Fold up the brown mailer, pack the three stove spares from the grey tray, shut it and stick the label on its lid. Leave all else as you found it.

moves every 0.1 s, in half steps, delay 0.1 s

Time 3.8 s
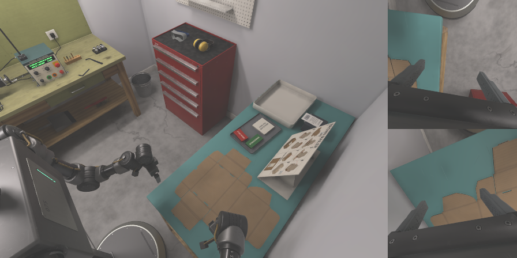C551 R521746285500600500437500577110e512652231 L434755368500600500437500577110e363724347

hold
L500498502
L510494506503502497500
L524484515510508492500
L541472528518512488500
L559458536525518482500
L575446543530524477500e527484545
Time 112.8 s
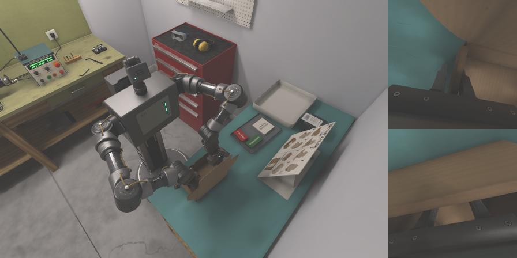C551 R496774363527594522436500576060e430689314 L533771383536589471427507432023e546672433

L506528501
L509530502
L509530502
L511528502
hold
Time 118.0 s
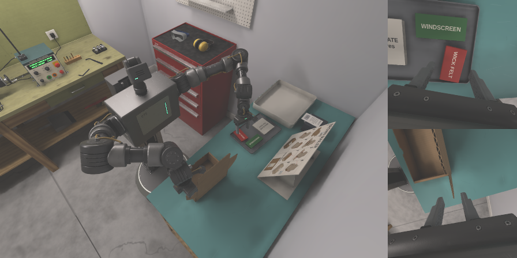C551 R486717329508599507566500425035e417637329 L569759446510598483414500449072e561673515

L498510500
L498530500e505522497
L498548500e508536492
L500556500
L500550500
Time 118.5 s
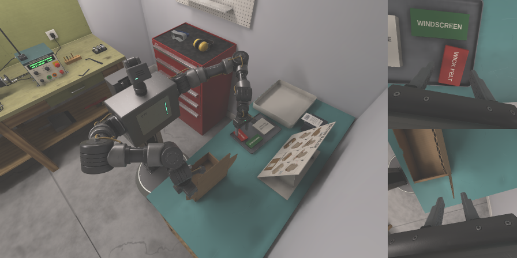C551 R486717329508599507566500425035e417637329 L569766446510598484414500449072e562677515

L500542500
L498528498500500500468
L496514499
L495504497
hold
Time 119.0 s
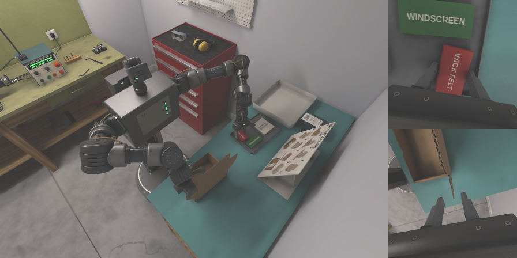C551 R486717329508599507566500425035e417637329 L568773446510598484414500449056e563681513

L498494498
L500482500
L500458500
L500428500
L498426500
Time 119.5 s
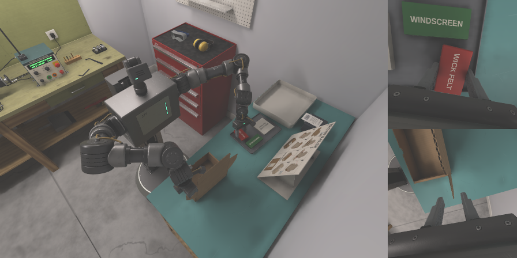C551 R486717329508599507566500425035e417637329 L568768446510598483414500449055e562680514

L498456500
L500486500
hold
hold
L478482466500496500500
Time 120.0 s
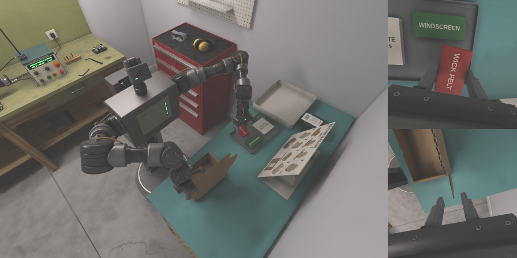C551 R486717329508599507566500425035e417637329 L568760446510598484414500449055e561676515

L454462432500492500500
L439452409500492500500
L438456405500492500500
L440466405500492500500
L440476407500490500500e490460383
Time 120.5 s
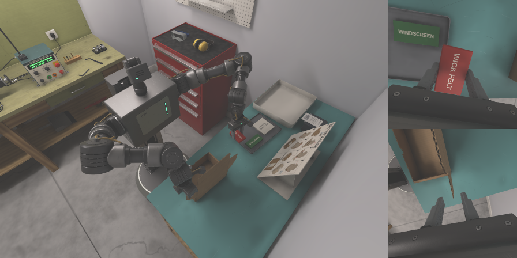C551 R486717329508599507566500424035e417637329 L557752428511598484418500443055e563668499

L440486405500490500500e485468380
L437492401500492500500e480474382
L433496402500492500500e473484381
L430498407498492500500e466486387
L423496413498492500500
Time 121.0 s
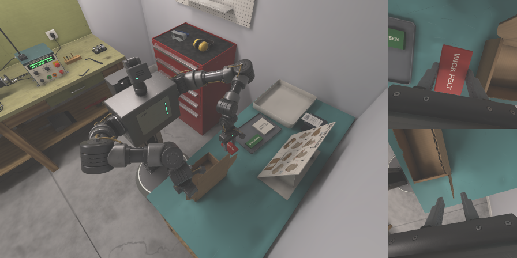C551 R486717329508599507566500425035e417637329 L542749405512598486422501437055e559661469

L416496418
L413498421500498500500
L413498423
L413498423
L413498425e431492413
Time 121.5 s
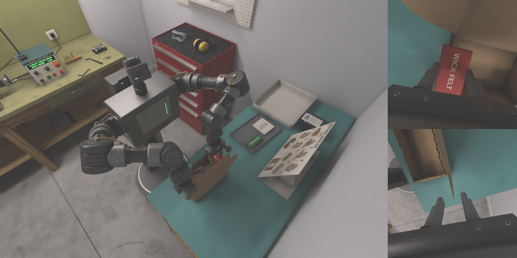C551 R486717329508599507566500425035e417637329 L521749384513598486424500435055e547659442

L413500425e418478416
L415508425e415484421
L429538438e435518429
L449574454e460552439
L476600477e484572454
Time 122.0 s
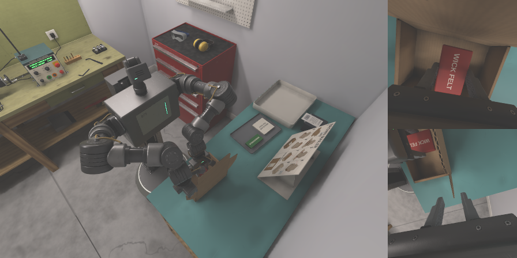C551 R486717329508599507566500425035e417637329 L501753367513598486424501435055e528658422

L492606494e504584470
L500584502e511574483
L501552504e508548492
L500524502e503520497
L500510500500500500511
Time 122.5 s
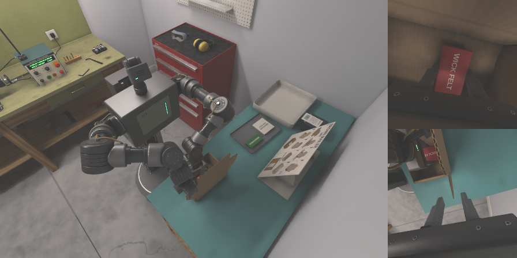C551 R486717329508599507566500425035e417637328 L499773366513598486424500435055e527676414

hold
hold
L500500502
hold
hold
L500500500
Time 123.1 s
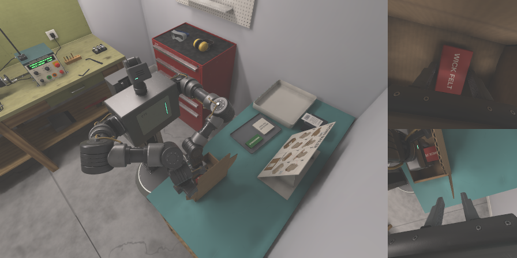C551 R486717329508599507566500425035e417637328 L499773365512598486424500435066e527676414

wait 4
L498498500
hold
hold
L500500502
hold
hold
L500458500
L500414500
L507386505
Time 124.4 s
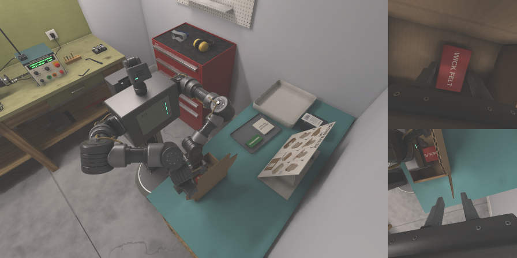C551 R486717329508599507566500425035e417637328 L499766365512598486424500435066e527670416

L518394516
L542418534
L567446551500500500505e550456569
L583476561e562476576
L591494566e565490580
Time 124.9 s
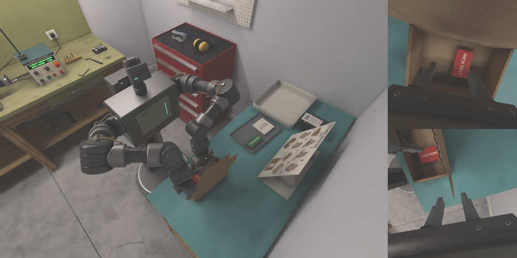C551 R486717329508599507566500425035e417637328 L509748373513598485424500435067e533659426

L591504568500496502500e566502582
L589504568500488502500
L591504568503466503500
L591504568503446505500
L593504569503434505500e531498567
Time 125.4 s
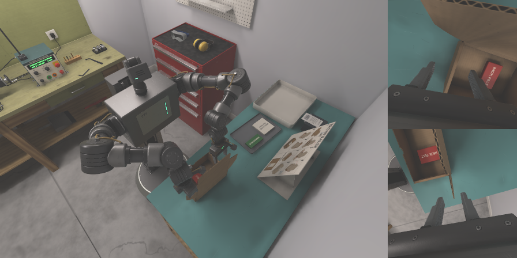C551 R486717329508599507566500425035e417637328 L531749389513598488435499424071e548658446

L593504569503430505500e520484563
L593502569503430503500
L591504568504430501500
L592506570504430499500
L592508570504430499500
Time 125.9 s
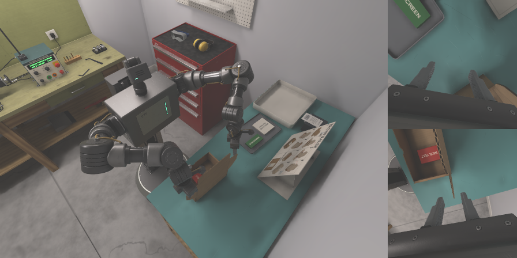C551 R486717329508599507566500425035e417637329 L554750406513599498488499401071e555658462

L590512570503432497500
L588516570503432495500e516516542
L586524571503432493500
L586528571503434493500
L584534571501446494500
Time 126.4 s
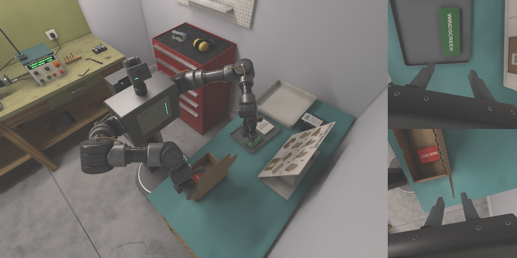C551 R486717329508599507566500425035e417637328 L578755425514599509550501413071e561665475

L577532567501464496500
L551522546501480496500
hold
L502500502
hold
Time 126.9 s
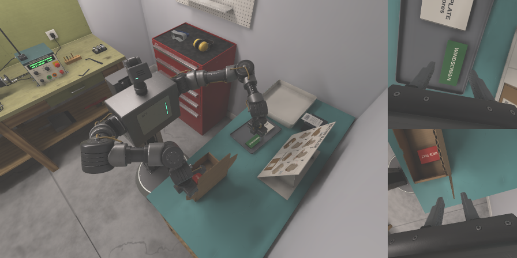C551 R486717329508599507566500425035e417637329 L589759435514598512565500424071e563669480

hold
hold
R500500502 L500520500500502500500
L500540498
L500554498e506528490
